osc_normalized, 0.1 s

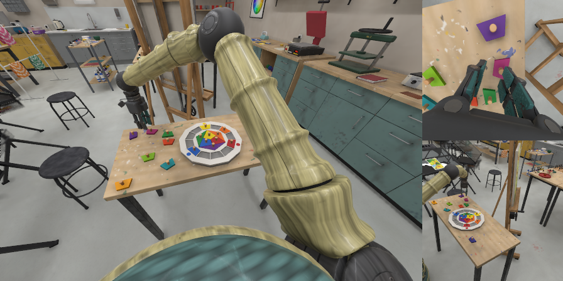R 854 88 883, -1 -1 -100, 84 -55 0, 36. Base. Head -21 43. Camera 128 -30 1349, 68 -26 -68, -36 -93 0

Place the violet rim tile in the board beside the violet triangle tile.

[0.042, 0.131, -0.026, 0.002, -0.002, -0.011, 0.35, 0.000, 0.000, 0.000, 0.000, 0.000]
